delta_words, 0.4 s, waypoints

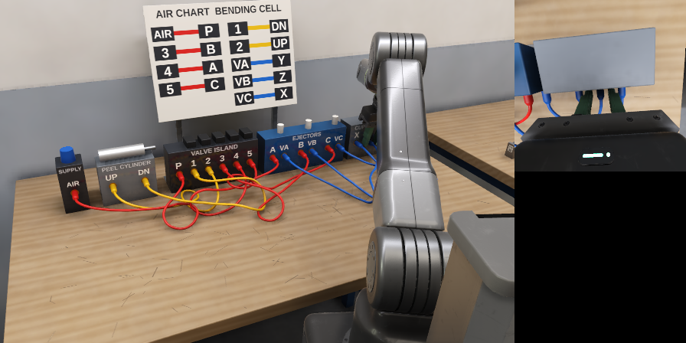R 354 579 1272, -11 97 23, 92 1 38, 28. Base. Camera 642, 1 48 88, 100 -2 0

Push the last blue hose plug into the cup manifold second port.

R right 3 up 26 near 7 ccw 1 tipright 1 open 10 B501500500
